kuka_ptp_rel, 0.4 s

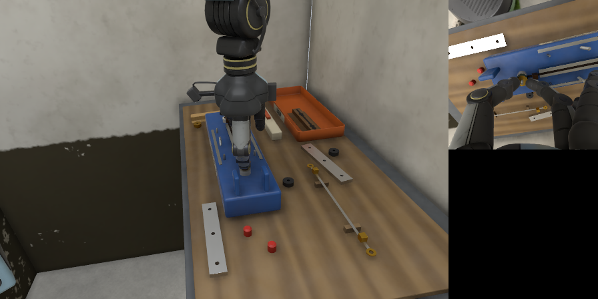R joints 27 28 19 120 -15 35 -36, 596 -101 114, 0 0 -100, 78 62 0, 10, tips 0 -19 175, 30 121 160, 0 15 176, -30 118 163. Torso joints 497. Camera 195 -492 455, 57 65 -50, 72 -69 -7

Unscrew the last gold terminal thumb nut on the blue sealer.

PTP_REL {A1 9.04, A2 2.13, A3 11.38, A4 0.16, A5 -10.03, A6 2.05, A7 -34.64}
GRIP(0.0)
SET_thumb({thumb_x 0.0, thumb_y 3.5, thumb_z -1.4})
SET_index({index_x 0.0, index_y -5.3, index_z 3.9})
SET_middle({middle_x 0.0, middle_y -5.3, middle_z -2.0})
SET_ring({ring_x 0.0, ring_y -4.7, ring_z 4.0})
